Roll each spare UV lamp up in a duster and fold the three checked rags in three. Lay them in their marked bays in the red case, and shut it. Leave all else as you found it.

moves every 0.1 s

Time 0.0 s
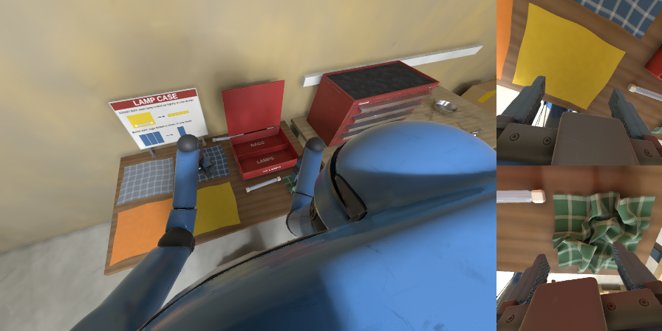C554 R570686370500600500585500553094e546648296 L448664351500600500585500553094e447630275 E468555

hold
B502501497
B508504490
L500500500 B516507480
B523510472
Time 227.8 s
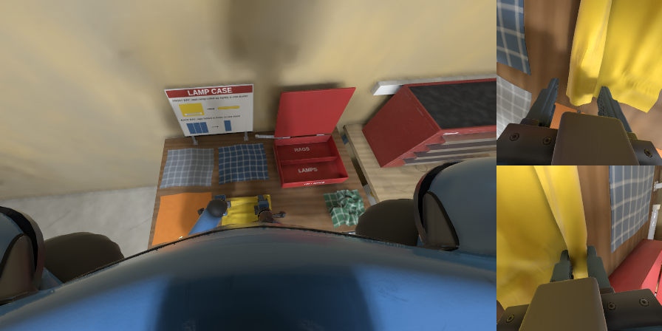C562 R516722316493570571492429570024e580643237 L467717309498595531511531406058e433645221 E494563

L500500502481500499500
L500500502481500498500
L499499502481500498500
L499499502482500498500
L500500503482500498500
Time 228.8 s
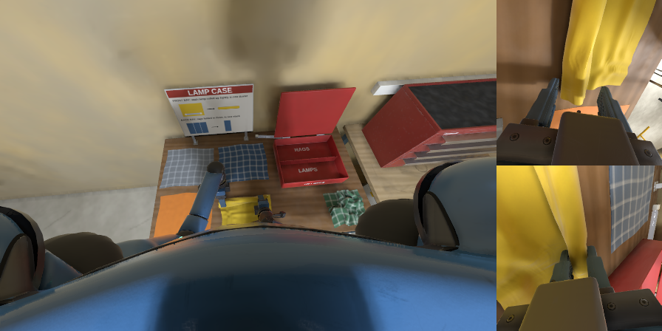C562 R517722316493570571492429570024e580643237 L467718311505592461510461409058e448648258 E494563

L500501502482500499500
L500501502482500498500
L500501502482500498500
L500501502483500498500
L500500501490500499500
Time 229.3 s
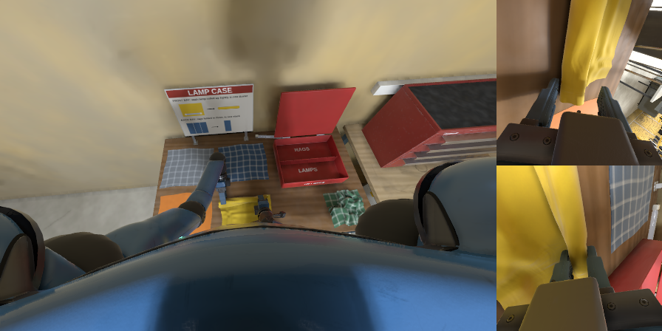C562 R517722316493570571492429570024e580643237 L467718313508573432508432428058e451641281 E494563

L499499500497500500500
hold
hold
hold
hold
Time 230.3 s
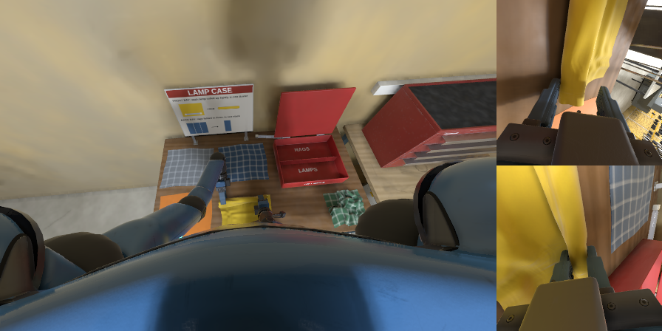C562 R517722316493570571492429570024e580643237 L467719312508571430508430429055e451640283 E494563

L500504496500500500493
L500503496
L500503496500500500494
L500503497
L500502497500500500495
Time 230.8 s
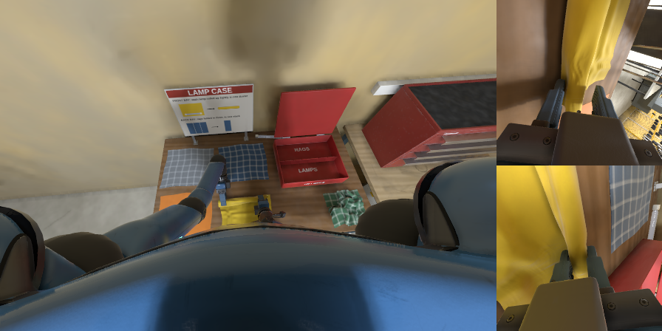C562 R517722316493570571492429570024e580643237 L467721310508571430508430429042e451640282 E494563

L501502497
L501502498
L500501499
hold
hold
L500500500500500500492
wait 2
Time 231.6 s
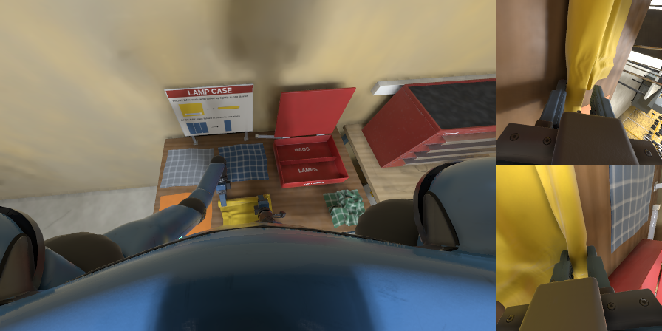C562 R517722316493570571492429570024e580643237 L467722309508571430508430429037e451641282 E494563

hold
hold
L500500500500500500492
hold
L500499499500500500492
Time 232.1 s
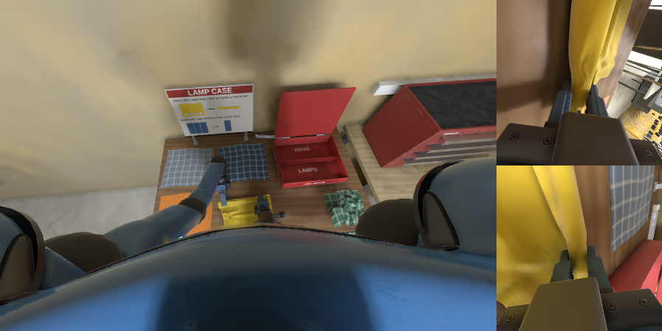C562 R517722316492570571492429570024e580643237 L467722309508571430508430429024e451640282 E494563

hold
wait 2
L500500500
hold
hold
R500500500500501500510
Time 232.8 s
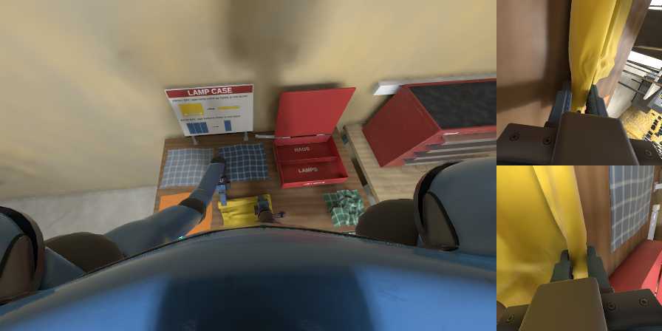C562 R517722316492570571492429570024e580643237 L467722309508571430508430429024e451641281 E494563

R500500500500501500505
hold
hold
hold
hold
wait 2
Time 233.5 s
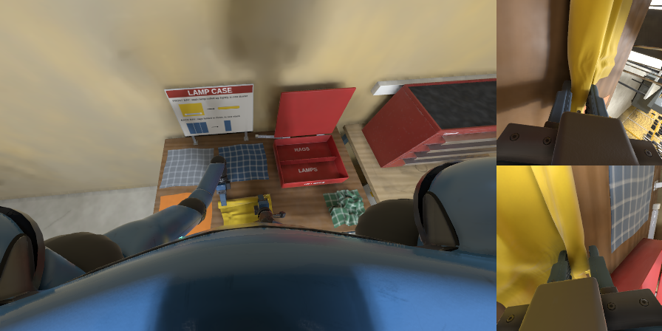C562 R517722316493570571493429570029e580643237 L467722309508571430508430429024e451641281 E494563

R500495496500500500513
R501491492499500500524
R501490491492500499500
R501491494485500498528
R500495498482500498500
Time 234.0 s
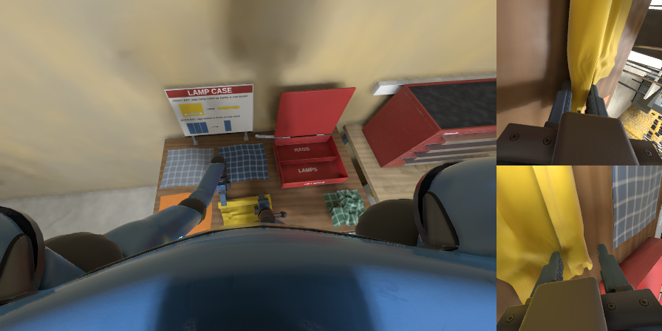C562 R517718313494578562492438578058e581642234 L467722309508571430508430429024e451641281 E494563

R499498501482500499500
R499498502482499499500
R499498502481499498500
R499499502481500498500
R500500502482500498500
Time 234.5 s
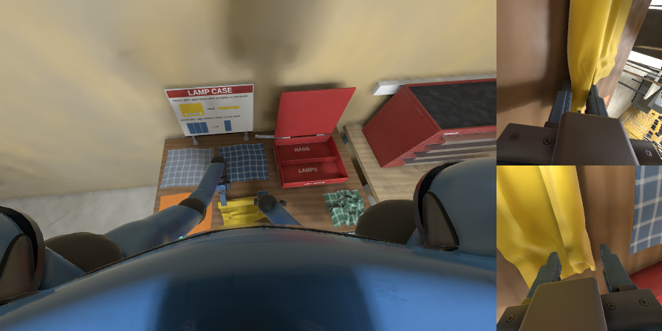C562 R517717314496595531490469595058e568645235 L467722309508571430508430429024e451641281 E494563

R500499502482500498500
R499499502481500498500
R499500502481500498500
R500500502482500498500
R500499502482500497500
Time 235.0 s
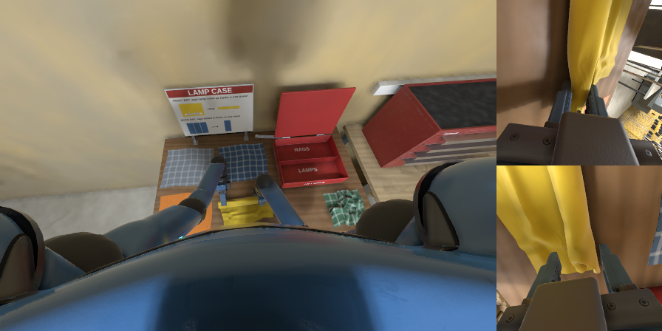C562 R517717315500600496490504599058e556649248 L467722309508571430508430429024e451641281 E494563

R500499503482500497500
R500500503482500498500
R500501502481500498500
R500501502481500498500
R500501502482500498500
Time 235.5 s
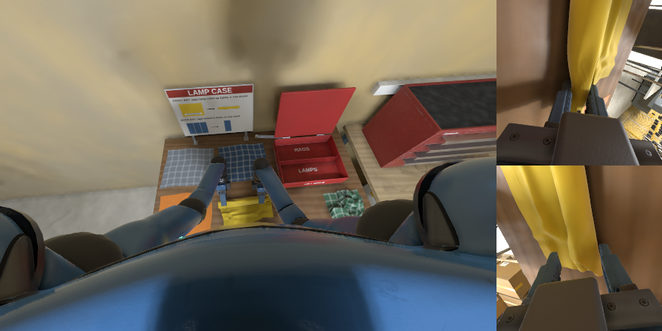C562 R516718316504592461490539591058e546648268 L467722309508571430508430429024e451641281 E494563

R500503500482500498500
R500506498482500498492
R500507496482500498500
R501506495483500498500
R501505494490500499500
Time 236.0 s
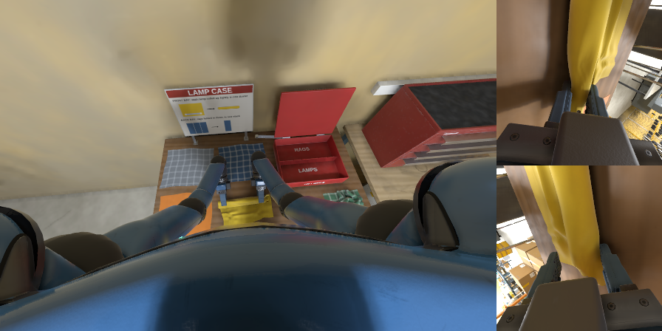C562 R517721315507573432492569572052e539641289 L467722309508571430508430429024e451641281 E494563

R501505494497500500492
hold
R500501497501500500493
hold
hold
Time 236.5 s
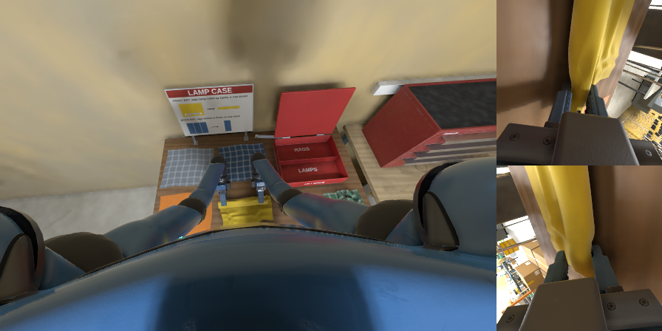C562 R517722314507571430492570571037e538641290 L467722309508571430508430429024e451641282 E494563

R500500501
hold
hold
hold
R500500499500500500492
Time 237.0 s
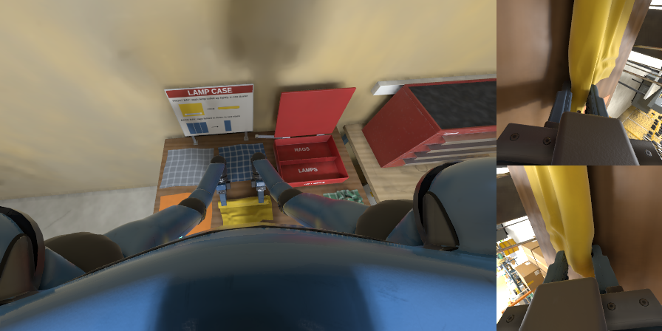C562 R517722314507571430492570571037e538641290 L467722309508571430508430429024e451641281 E494563

hold
hold
hold
hold
R500499500500500500492
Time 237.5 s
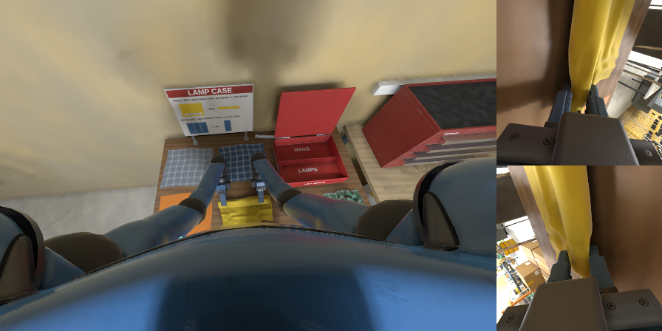C562 R517722314507571430492570571024e538641290 L467722309508571430507429429024e451641281 E494563

hold
R500500500500500500492
hold
hold
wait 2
R500500500506500501500 L500500500506500501500
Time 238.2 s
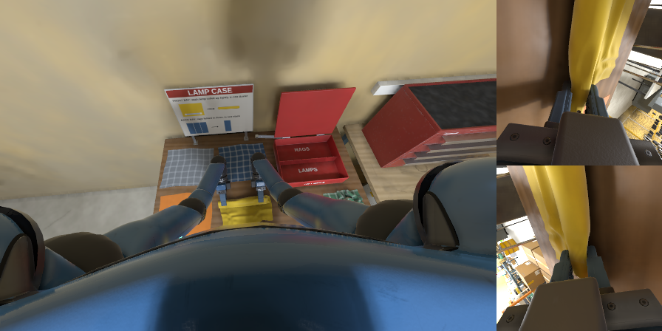C562 R517722314507571430493570571024e538641290 L467722309508571430507430429024e451641281 E494563

R500500500512500501500 L500501500512500501500
R500500498514500501500 L500500499514499502500
R500500499515500502500 L500500499515499502500
R500500500516500502500 L500501500516500502500
R500500501516500502500 L500501501516499502500
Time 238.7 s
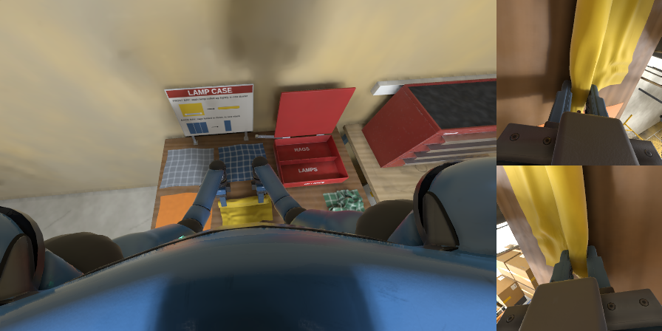C562 R517722314505587452491548587024e544647273 L467722309506587452509451413024e449647263 E494563

R500501501517500502500 L500501501517499502500
R500501501517500502500 L500500502518500502500
R500500500518500502500 L500500501518500502500
R500499500519500502500 L500500501518499502500
R500500500519500502500 L500500501519499502500
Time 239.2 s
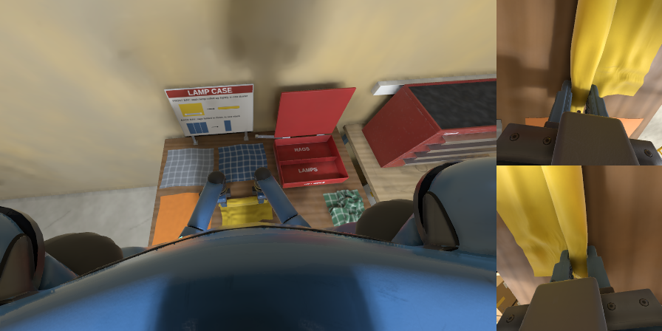C562 R517723315502599484490516598024e552649255 L467723310503599483510483402024e445649244 E494563

R500500501518499502500 L500500501519500502500
R500500501518499502500 L500500502519500502500
R500500501519500502500 L500500502519499502500
R500500501519500502500 L500500502519499502500
R500500501519499502500 L500500501519499502500
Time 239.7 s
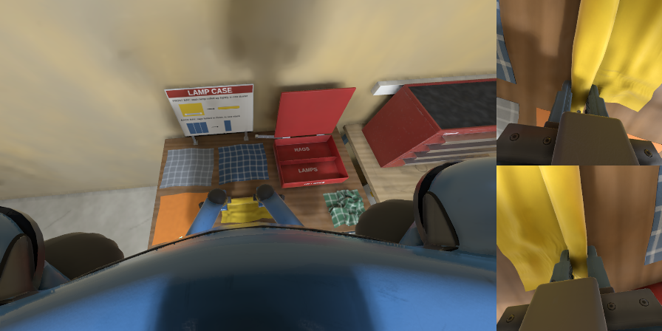C562 R517722316498598520490480598024e562647240 L467722311499598520510520402024e438647227 E494563

R500501501518500502500 L499500501518499501500
R500501501518500501500 L499500502518500501500
R500501501518500501500 L499500502518500502500
R501501500517500502500 L499500501517499502500
R501501500516500501500 L500500501516499502500
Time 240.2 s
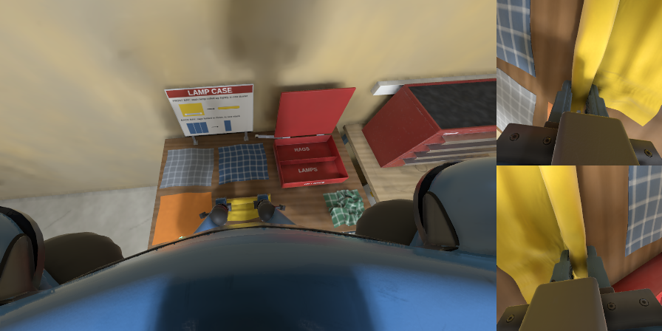C562 R516722316495585552491448585024e574644234 L467722311496586551509552415024e428644219 E494563

R501500501515500501500 L499500501516499502500
R500500501514500501500 L499500501515500501500
R500500500513500501500 L499500501513500501500
R500500500508500501500 L500500501508499501500
hold
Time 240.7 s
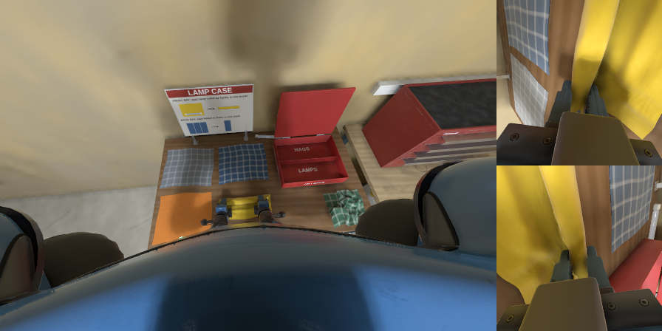C562 R516722316493570571493429570024e580643237 L467722311494571571507571430024e421643220 E494563

hold
hold
L500500500500500500510
L500500500500500500505
hold
hold
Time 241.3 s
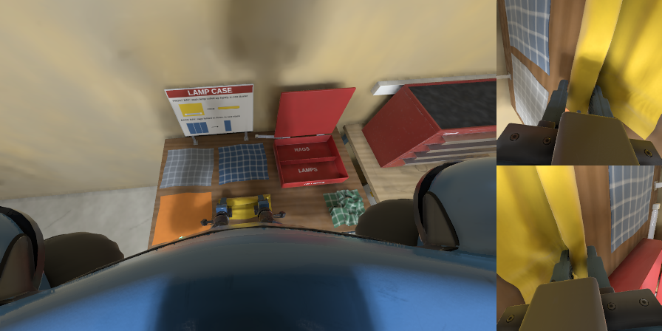C562 R516722316493570571493429570024e580643237 L467722311494571571507571430034e421643220 E494563

hold
hold
hold
hold
L500495496500500500513
L500491492499500500524
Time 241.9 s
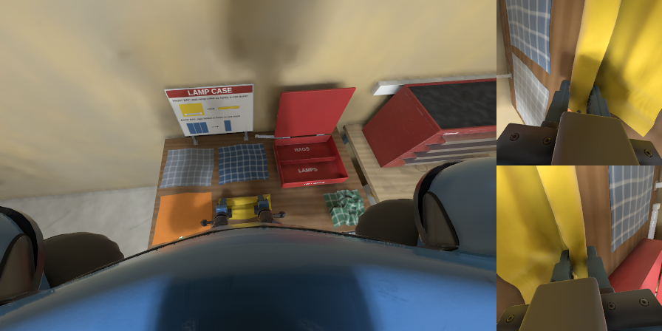C562 R516722316493570571493429570024e580643237 L467721310494571571508571430029e420642220 E494563

L500490492492500499500
L500492494485499499529
L500495497482499498500
L501497501481500498500
L501498503481501498500
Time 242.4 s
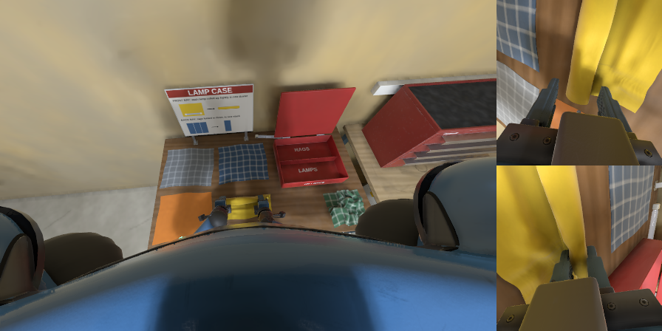C562 R516722317493570571493429570024e580643237 L467717309496588547510547412058e426643217 E494563

L501499503482501498500
L500499502482500498500
L499499502481500498500
L499499502481500498500
L500499502482500499500
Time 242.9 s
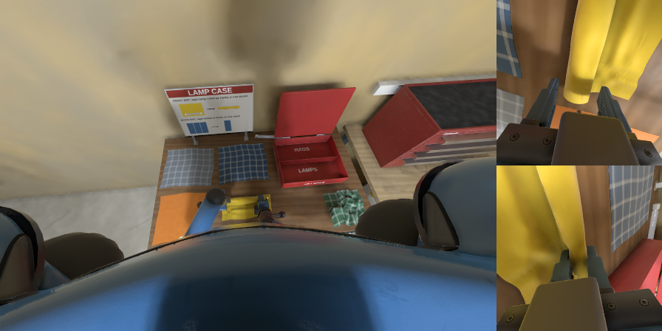C562 R516722316493570571493429570024e580643237 L467717310500599513511513401058e438647226 E494563

L500500502482500499500
L500500502481500498500
L499500502481500498500
L499500503482500499500
L500500503482500499500
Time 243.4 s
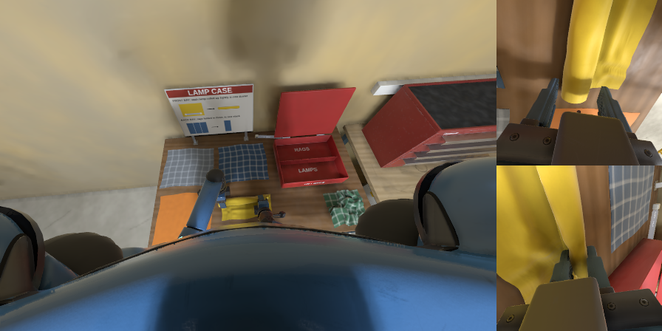C562 R516722316493570571493429570024e580643237 L467717311503598478510478403058e445649245 E494563

L500500502482500498500
L500500502481500498500
L500501502481500498500
L500504500482500498500
L500507497482500499492
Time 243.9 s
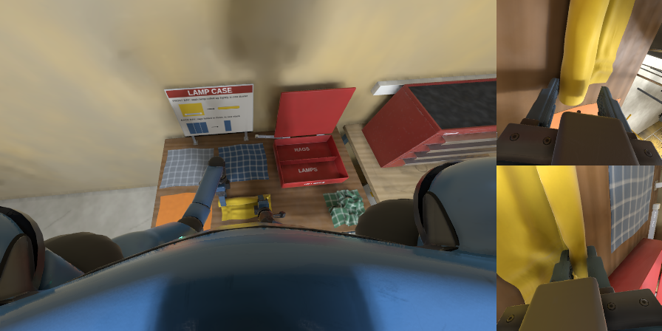C562 R516722316493570571493429570024e580643237 L467719311507583445509445417058e449646266 E494563

L500507496482500499500
L500506495483500498500
L500505495490500499500
L500505495497500500492
L500503495
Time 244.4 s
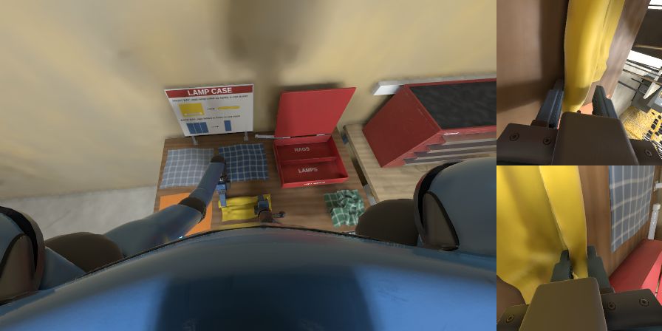C562 R516722316493571570493429570024e580643236 L467722309508571430507429430043e451640282 E494563

L500501497501500500494
hold
hold
hold
L500500500499500500492
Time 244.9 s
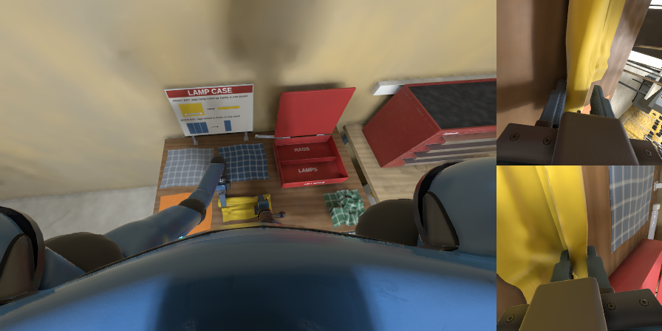C562 R516722316493571571493429570024e580643237 L467722309508571430507430429030e451641281 E494563

hold
L500499500500500500492
hold
L500500499500500500492
hold
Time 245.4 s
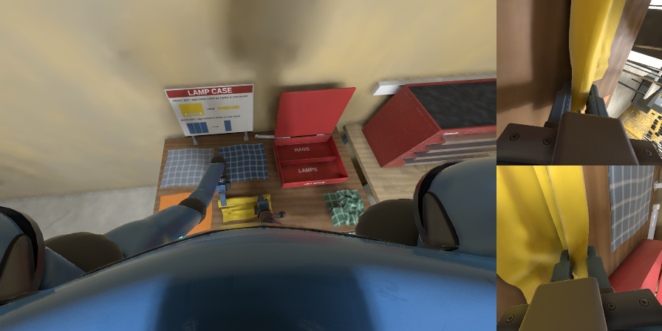C562 R516722316493570571493429570024e580643237 L467722309508571430508429430024e451641282 E494563

hold
hold
R500500500500500500510
R500500500500500500505
hold
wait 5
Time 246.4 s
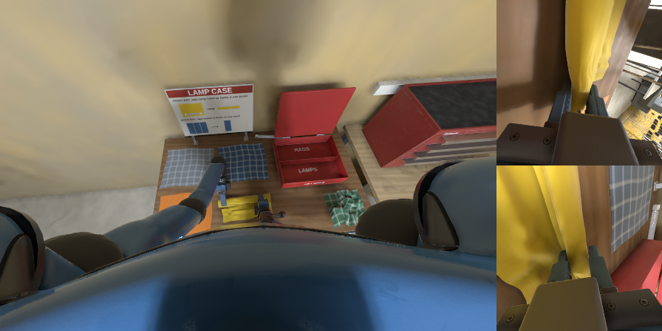C562 R516722316493570571493429570029e580643237 L467722309508571430508429430024e451641281 E494563

hold
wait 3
R501495496500500500513
R501491492499500500524
R501490491492500499500
R501491494485500498529
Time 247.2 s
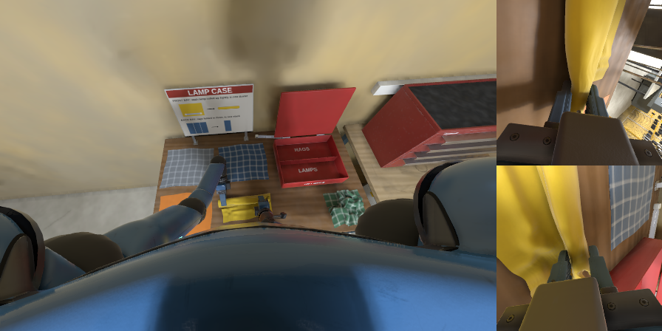C562 R517719314493574567492433574029e582642236 L467722309508571430508429430024e451641281 E494563

R500495497482500498500
R499498500482500498500
R498498502482500498500
R499498503481500498500
R499499503481500499500
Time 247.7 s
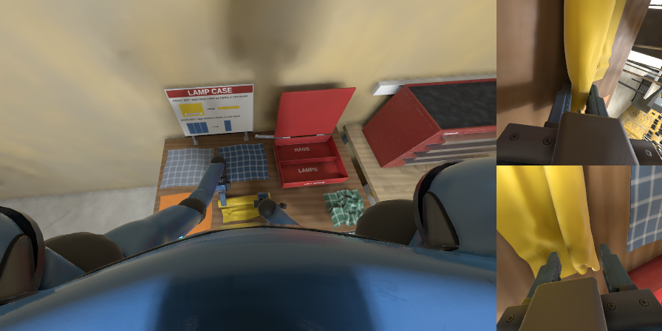C562 R517717314497593537491462592058e571645234 L467722309508571430508429430024e451641282 E494563

R500499502482500499500
R500499502482499498500
R500499502481500497500
R500500502481500497500
R499500502482500498500
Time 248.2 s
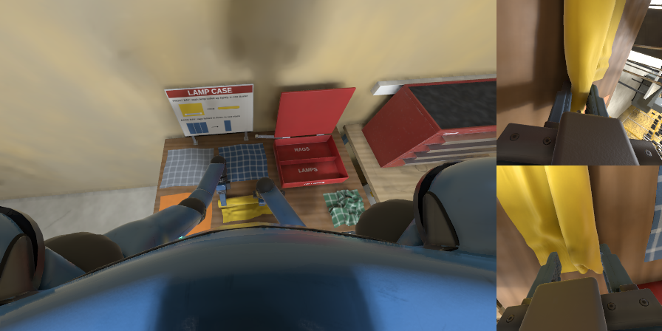C562 R517717315500600502489498599058e558648245 L467722309508571430508429430024e451641282 E494563

R499500503482500498500
R500500503482500498500
R500500502482500498500
R500500501482500498500
R500500502482500498500
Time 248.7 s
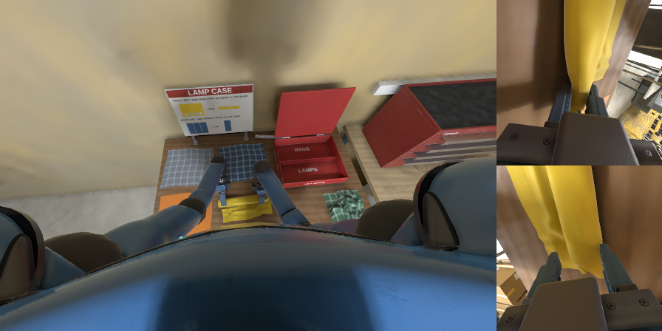C562 R516717316503595468490532594058e548649263 L467722309508571430508429430024e451641281 E494563

R500501502481500498500
R500504500481500498500
R500506498482500498492
R500507497482500498500
R501506495484500498500
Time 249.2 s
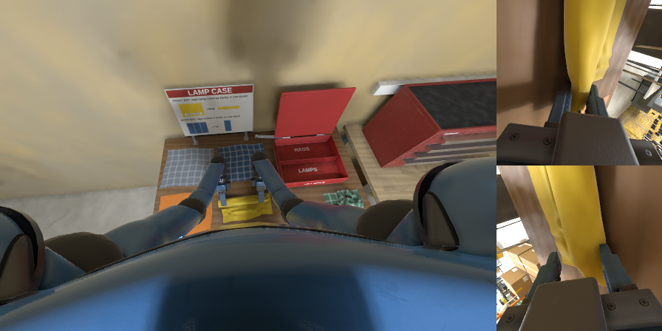C562 R516720316506577437492564577055e540643285 L467722309508571430508429430024e451641281 E494563

R501505494490500499500
R501505494497500499492
hold
R500501497500500500495
hold
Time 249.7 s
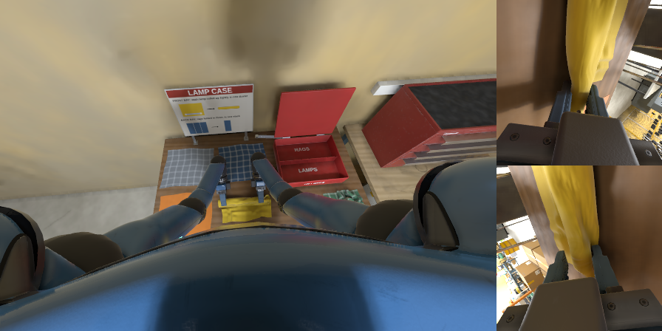C562 R517722314507571430493571570037e538641290 L467722309508571430508429430024e451641282 E494563

hold
R500500501501500500492
hold
R500500499500500500492
hold
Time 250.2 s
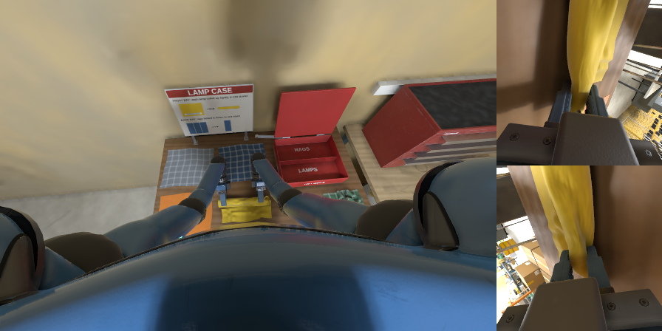C562 R517722314507571430493570571024e538641290 L467722309508571430507429430024e451641281 E494563

R500500500500500500492
hold
hold
hold
R500500500506500501500 L500500501506499501500
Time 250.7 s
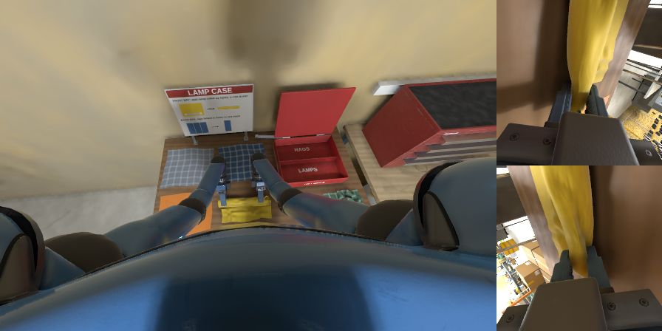C562 R517722314507572431493569572024e538641290 L467722309508572431507430429024e451641281 E494563

R500500500512500501500 L500500501512499502500
R500500498514500501500 L501500499515499502500
R500500498515500502500 L501500499516499502500
R500500499516500502500 L500501500516499502500
R500500501516500502500 L500501502516499502500
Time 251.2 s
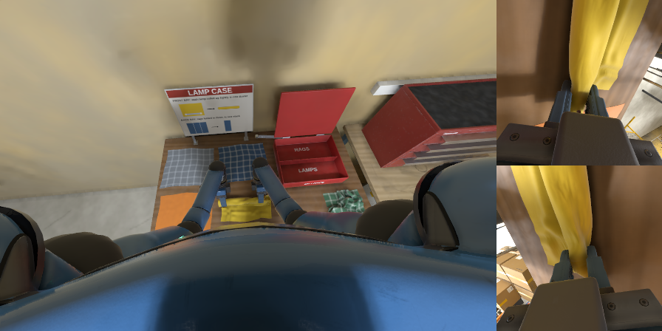C562 R517722314505589455491546589024e544647273 L467722309505589454509454412024e449647263 E494563

R500501501517500502500 L500501502517500502500
R500501501517500502500 L500501502518500502500
R500500500518500502500 L500500501518499501500
R500500500519499502500 L500500501519499501500
R500500500518500502500 L500500501519499502500
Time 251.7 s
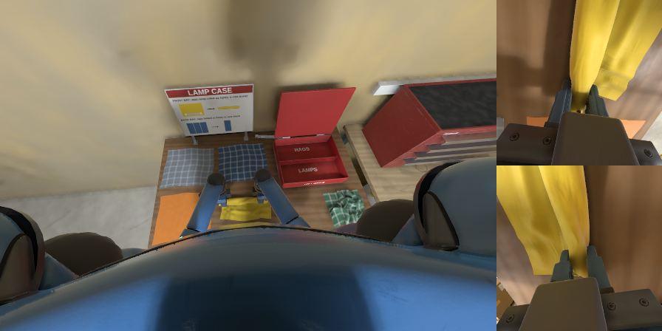C562 R517723315501599487490513599024e552649255 L467722310502599487510487401024e445649244 E494563

R500500501518500502500 L500500501519499502500
R500500501519499502500 L500500501519499502500
R500500501519500502500 L500500502519499502500
R500500501519500502500 L500500502519500502500
R500500501519500502500 L500500501519499502500
